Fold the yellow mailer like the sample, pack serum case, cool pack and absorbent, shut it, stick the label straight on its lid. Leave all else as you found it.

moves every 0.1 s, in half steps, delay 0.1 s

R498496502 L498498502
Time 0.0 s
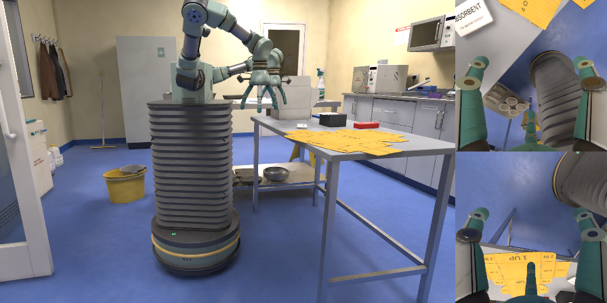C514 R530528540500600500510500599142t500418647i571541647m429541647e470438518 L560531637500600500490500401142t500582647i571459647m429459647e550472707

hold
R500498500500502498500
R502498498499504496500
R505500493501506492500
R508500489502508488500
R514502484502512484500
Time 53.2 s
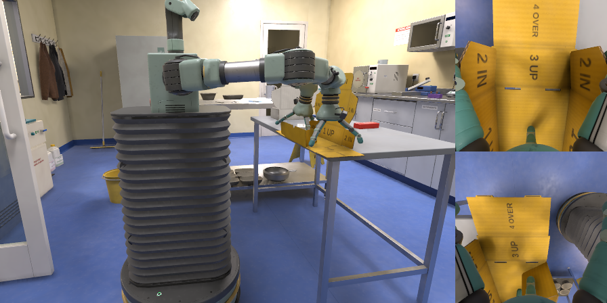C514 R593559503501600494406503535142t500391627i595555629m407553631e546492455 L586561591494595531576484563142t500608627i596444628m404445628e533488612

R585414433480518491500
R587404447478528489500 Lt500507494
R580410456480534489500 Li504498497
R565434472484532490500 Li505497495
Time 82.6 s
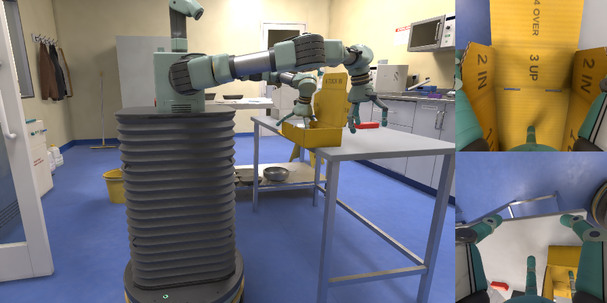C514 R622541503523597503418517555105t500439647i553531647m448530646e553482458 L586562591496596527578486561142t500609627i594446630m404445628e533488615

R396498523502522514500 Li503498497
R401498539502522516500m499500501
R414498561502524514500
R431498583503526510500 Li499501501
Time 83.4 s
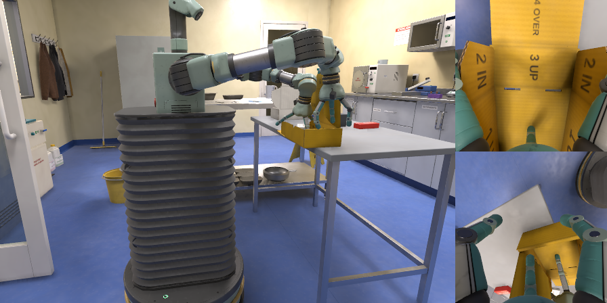C514 R599541519514599502435508575104t500439647i553531647m449527648e553479459 L586562591496596527578486561142t500609627i596445628m405445629e533489615

R540500565504534499500m496505499 Li499500500
R523498533502518500500m495504499
R483496492500500502500
R448496461499484504500m495501499
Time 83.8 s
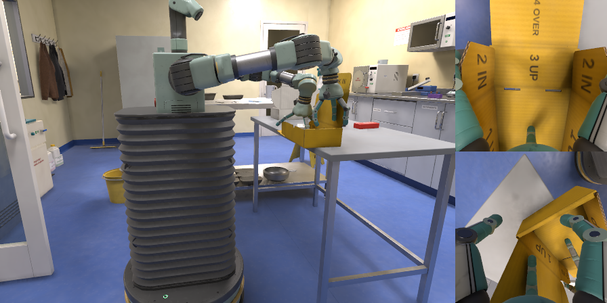C514 R604541531514599501450506587105t500439647i553531647m450532647e555481472 L586562591496596527578486561142t500609627i594446630m404445628e533488615

R428494448497470507500m496500499 Li503498497
R424492449495460509500m497499499
R425488460493452509500m499499499 Li504498497
R425484471494450511500m500499500 Li503498497
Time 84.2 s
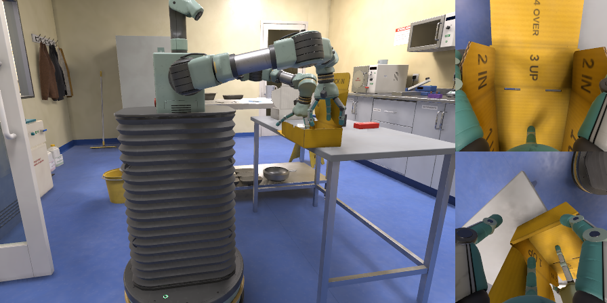C514 R595540525511599502441505580108t500439647i553531647m445532646e553479463 L586562591496596528578486561142t500609627i594446630m404445628e533488615

R422478479494448511500m502498501
R423476483496452511500
R442482488497464508500m502499501 Lt500497502
R465488493 Li501500499
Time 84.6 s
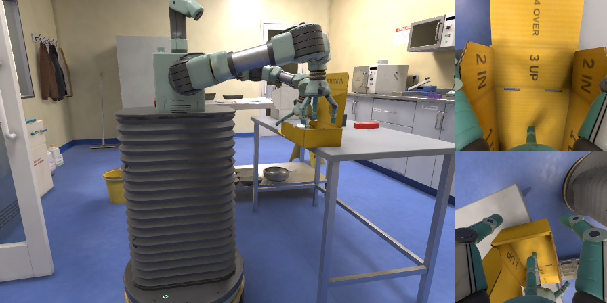C514 R583538521506600501421504561106t500439647i553531647m446531646e551476456 L586562591496596528578486561142t500609627i596444628m404445628e533489615

hold
Lt500498502
hold
hold
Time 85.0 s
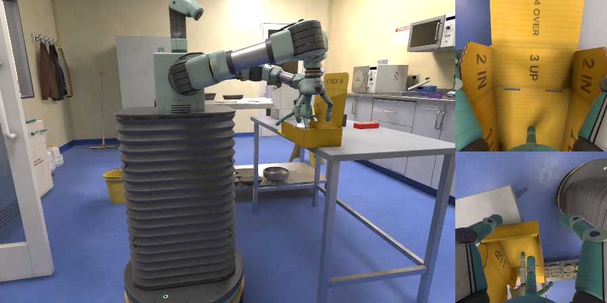C514 R579536520503600501416502554106t500439647i553531647m447530647e550474454 L586562591496596528578486561142t500609627i596445628m404445628e533489615

R498500525499492504500 L498516502505502503500i501500499
R495498549497484508500 L502508502498504500500
R493500574498480512500 L503500504488506498500
R491498588497482510500 L502494512480506499500m503504504
R488498595499488508500 L492486544473504498500i501499499
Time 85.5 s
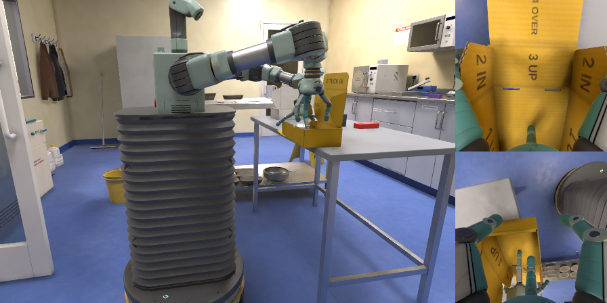C514 R579536525500600500413500549106t500439647i553531647m447530647e552474460 L587562591497597525578487561142t500609627i596445629m406447630e533489617

R492498598 L484480581473502498500m501500501
R513504585 L474472615477500497500m498497498
R540512569 L467464630484500498500t500501500m497496496
R568522547 L456452630494500499500t500502499i499501501
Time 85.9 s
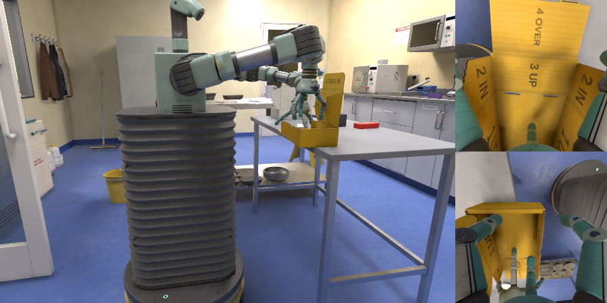C514 R578537539496600499410497544106t500439647i553531647m447530647e554474474 L586560600499599512579494561142t500607629i597444628m407448632e527489630

R579534529 L447440621502500502500t500502498
R569554514 L429424597510500503500
R552574507 L411414572512500502500
R529586502 L390428536
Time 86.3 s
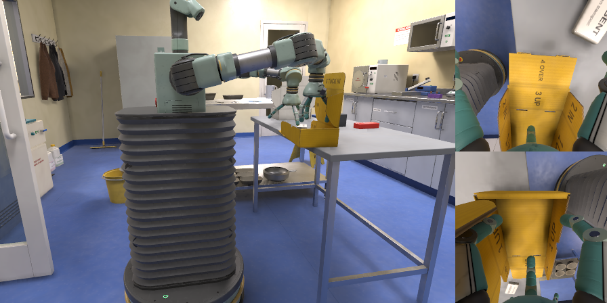C514 R589541546496600499411496544106t500439647i553531647m447530647e555478485 L579552619499599511579495561142t500609627i596445629m405445629e517484644

R512592498 L376456512506500501500
R504592497 L389502498500500502500
R500590498 L412544495494500501500
R500574498 L447578496488500500500
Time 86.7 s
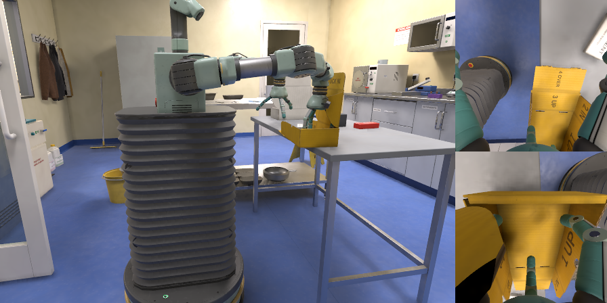C514 R592555546496600499410497544106t500439647i553531647m447530647e556487488 L562544624499599515579492560142t500609627i595445629m405445629e505477655

R500556498 L471594498484500500500
R498536498 L488576500488500500500
R497522496
R495520497
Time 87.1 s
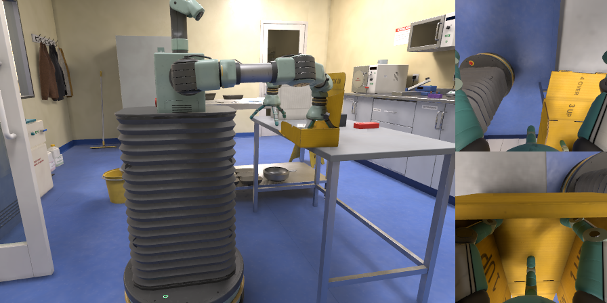C514 R593564547497600500411498545106t500439646i553531647m447531647e556493488 L555557624498600508579496561142t500609627i595445629m405445629e501486660

R497520496
Rm501500500
hold
Rt500500501
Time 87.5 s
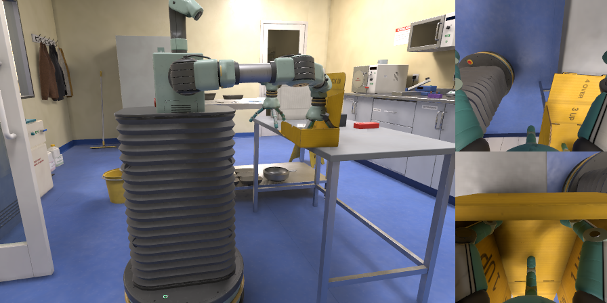C514 R593564547499600500411499545106t500440646i553531647m447531646e556493488 L555559623499600507579497561142t500609627i595445629m405445629e500488660

Ri499499500m501499501
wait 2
Rm501498501 L502498498
L503500495
hold
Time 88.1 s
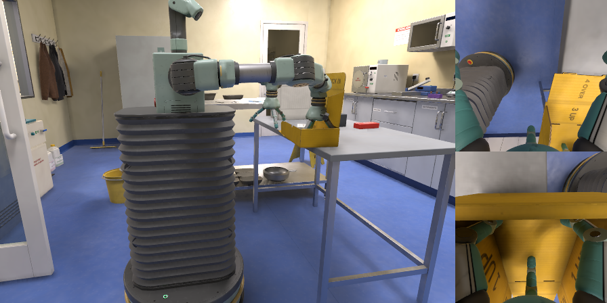C514 R593564547499600500411499545106t500440646i553531646m447531646e556493488 L555559623499600507579497561142t500609627i595445629m405445629e500488660

Ri498499500
L502498498
hold
Rt500499501m501497501
Ri499499501
R497520496499496506500 L497498496500498500500
R502520498499492506500 L489498492500494500500
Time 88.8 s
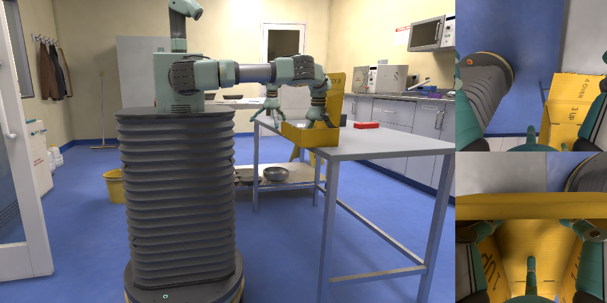C514 R593564547499600500411499545105t500440647i552530647m448531646e556493488 L556559623499600507579497561142t500609627i595445629m405445629e501488660

R506520497499488506500m501497501 L480498485500490500500
R508520499499484506500 L473500482500486500500
R508520499499482504500 L471500480500484500500
R508520501499482504500i500499500 L473500480500484500500
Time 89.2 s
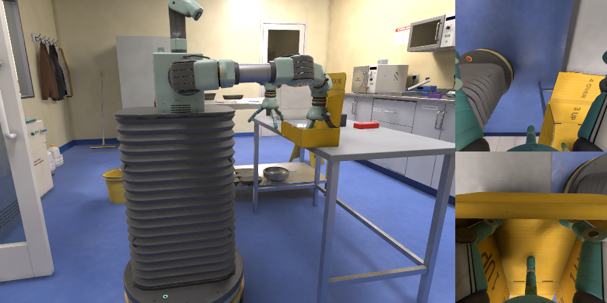C514 R594564547499600500409499541105t500440647i552530647m447530646e556493489 L553559621499600507576496565142t500609627i595445629m405445629e500488661

R506520499499484504500 L479498483500488500500
R504520497499490506500 L490498489500494500500
R499520496499496506500i501498500 L500498498500500500500
Rm503500502
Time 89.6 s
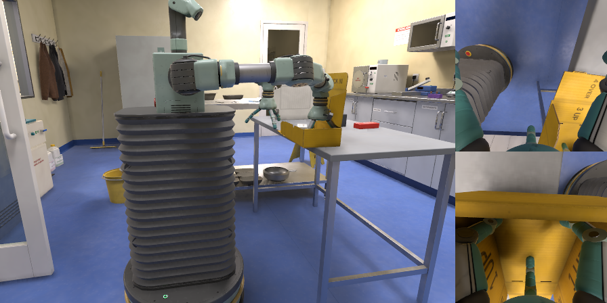C514 R595564547499600500407499536105t500439647i551531647m446529647e556493490 L550559619499600507572496569142t500609627i595445629m405445629e499488661

Rm504500502
hold
Rt500500499m503500501 L502498498
Ri500501500
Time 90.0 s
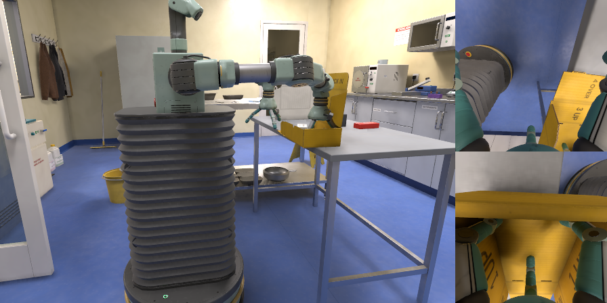C514 R595564547499600501407499536105t500439647i552529647m447529647e556494490 L550559620499600507573496569142t500609627i595445629m405445629e499489661

Rm504500500
Ri500501500
hold
R493520495497496505500t500500501
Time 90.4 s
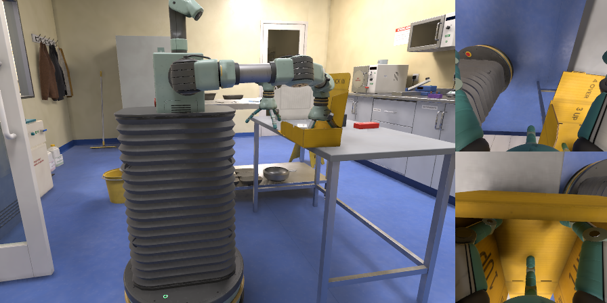C514 R595564547498600501407498536105t500439646i553530647m447529647e556494490 L550559620499600507573496569142t500609627i595445629m405445629e499488661

R493520495497492505500m504501501
R493520495497488505500
R492520497497486505500i500501500
R492520497497484505500
R492520497497486505500m506502501
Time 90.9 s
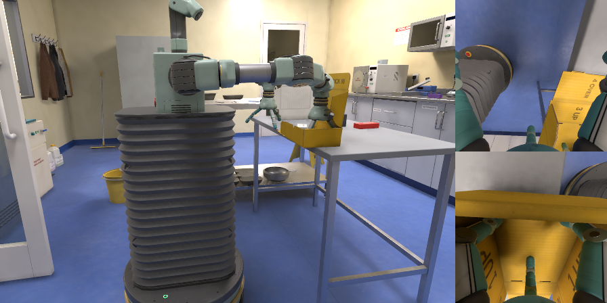C514 R595564547499600500406499533105t500439647i552531647m446529646e556493490 L550559619499600507573496569142t500609627i595445629m405445629e499488661

R492520497497486505500i501499500
Rm506503501
Ri502498500m506503501
hold
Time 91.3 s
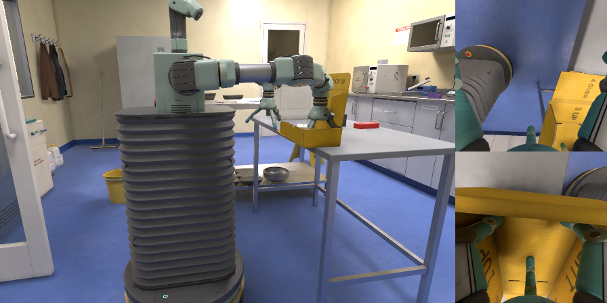C514 R595564547499600500404499529106t500439647i552532646m447529646e556493490 L550559619499600507573496569142t500609627i595445629m405445629e499488661

Rm506503501
Ri501498500m506503501
Rt500501500
L509498507500504500500
L530500522500514500500
Rt500502501i500499501m505503501 L555502532500518500500
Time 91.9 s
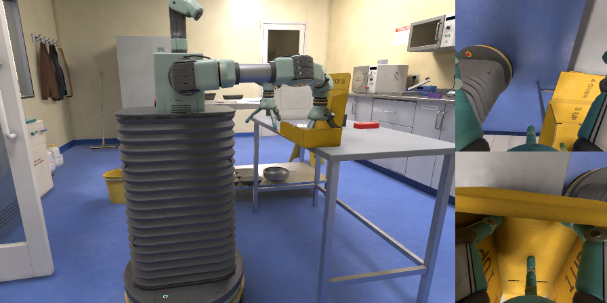C514 R595564547499600500404499528106t500439647i553530646m448530646e556493490 L550559620499600507573496568142t500609627i595445629m405445629e499488661

L584508534500518500500
L602510517
Rt500502500 L612506490498506500500
L602500455
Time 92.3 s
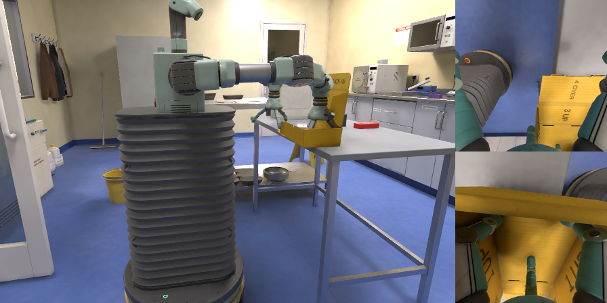C514 R595564547499600500404499528106t500439647i553530647m448530647e556493490 L561560624499600506579497562142t500609627i595445629m405445629e504489658

L579496418498500498500
Ri499498500 L541498393
Rt500503500 L495500383m497501499
Rm504503501 L467502398m497500498
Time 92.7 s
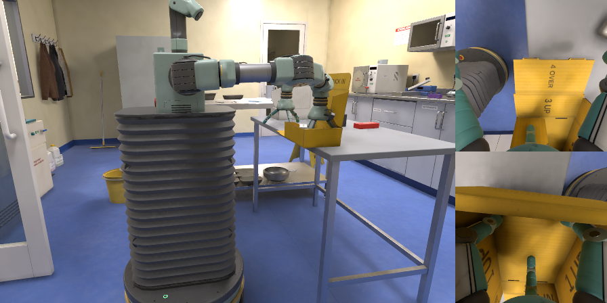C514 R595564547499600500404499528106t500439647i553530647m448530646e556493490 L574560615499600505579498561142t500609627i595445629m407445630e515490647

L466502432m497499497
L487498480
L520492538
L540482579
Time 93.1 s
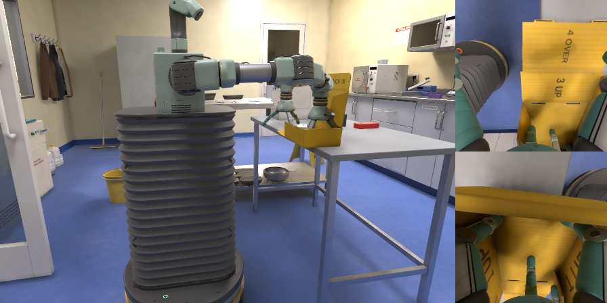C514 R595564547499600500404499528106t500439647i553530646m448530646e556493490 L570561603499600505579497561142t500609627i595445629m404446629e518490644

Ri498498500 L544470607504498499500m498498498
Rm504503501 L545452611510494499500m499498499
Rt500504500 L553430599518488497500m500499500
Ri498498501 L563412588524480497500
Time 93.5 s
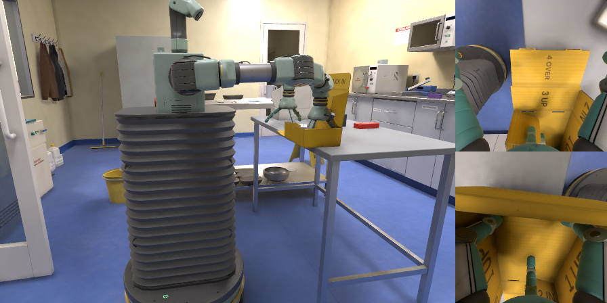C514 R595564547499600500404499528105t500439647i553530646m448530646e556493490 L576557616499600506578497562142t500609627i595445629m403445627e516488646

L568404575526470496500
L568414563524464497500
Rm503503501 L571440544516462496500
L575466527510464497500m501500500
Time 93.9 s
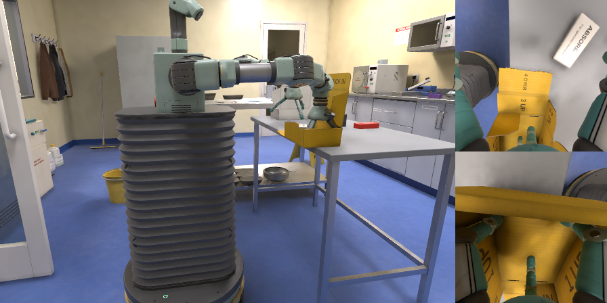C514 R595564547499600500404499528105t500439647i553530647m448530647e556493490 L586545630499598518570488571142t500609627i595445629m404445628e519480640

L576494507504474497500
L570532480496494499500
Rm503504501 L557566463490512497500
L540592468481524495500
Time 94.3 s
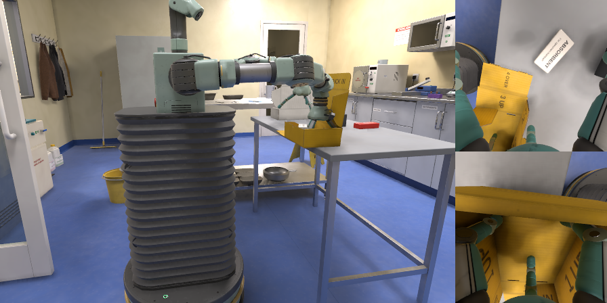C514 R595564547499600500404499528105t500440647i553530647m448530647e556493490 L598542632497598521558485580142t500609627i595445629m406445629e529482625

Ri498499500 L516600484479524493500
L483584494481518495500
L453564497485510496500
L427538482492498497500
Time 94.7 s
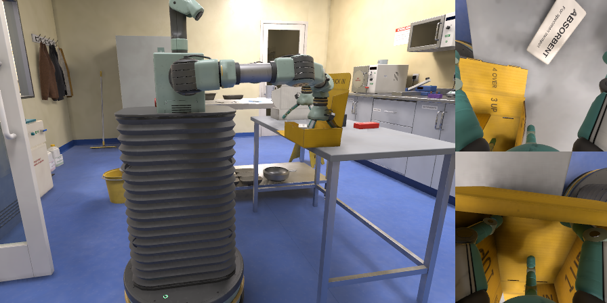C514 R595564547499600500404499528105t500440647i553530646m448530647e556493490 L602556628501599511567491574142t500609627i595445629m406445630e531492622

Ri498499501 L406518465494484499500
L401504444494470501500m498499499
L406498425494460501500m498498498
R493520495497498505500 L424496408496454501500
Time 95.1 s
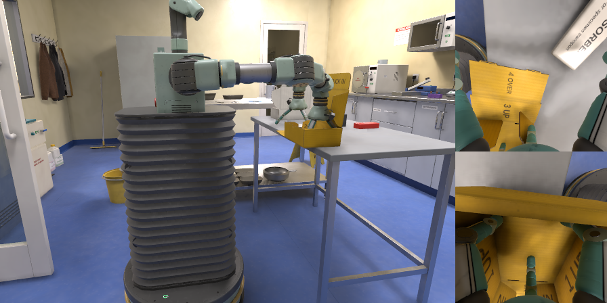C514 R595564547499600500404499528105t500440647i553530647m448530647e556493490 L590561625502600507563493578142t500609627i595445629m405447629e522492639

L444498395496450501500
L479500388498450500500m499497498
Rm502504501 L516504387498454500500m499497498
Rt500502501 L535504408500466500500
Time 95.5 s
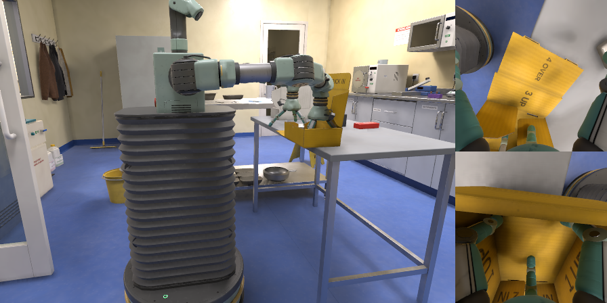C514 R595564547499600500404499528104t500440647i553530647m448530647e556493490 L580561611500600505541495591142t500609627i595445629m405446629e520491642

L530502441m499498498
Ri497499500 L503498490500494502500
Rt500501500 L471490537500506502500
L456488573500516502500m499500498
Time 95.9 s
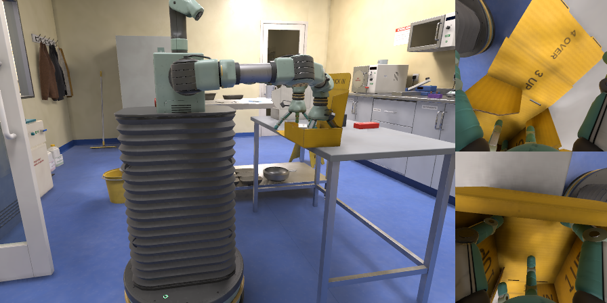C514 R595564547499600500404499528104t500441647i552531647m448531647e556493490 L584561599499600505527495596142t500609627i595445629m405443628e525493633

Rm502504500 L460488599500520500500m499501499
Rt500500499 L475492589498518500500
Rt500500499 L489494560m497500498
Rt500500501i498499501
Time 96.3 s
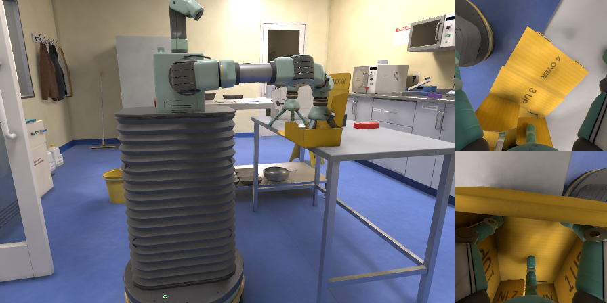C514 R595564547499600500404499528104t500440647i552530646m448530647e556493490 L579560612500600505535495593142t500609627i595445629m407446630e519491643

Rt500500501
hold
hold
R496504499498498502500
